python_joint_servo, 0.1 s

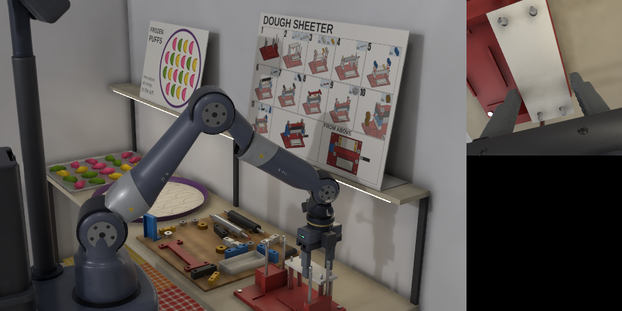R joints 14 49 73 2 58 -115, 570 -124 902, 0 2 -100, 98 17 0, 65. Torso joints 514. Base. Camera -227 -1352 1669, 40 87 -31, 91 -42 0
arm.servo_j([0.249, 0.860, 1.271, 0.027, 1.016, -2.008])
arm.gripper.move(0.065)
torso.move(0.514)
base.move(0.000, 0.000, 0.000)

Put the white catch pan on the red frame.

arm.servo_j([0.247, 0.859, 1.275, 0.027, 1.013, -2.006])
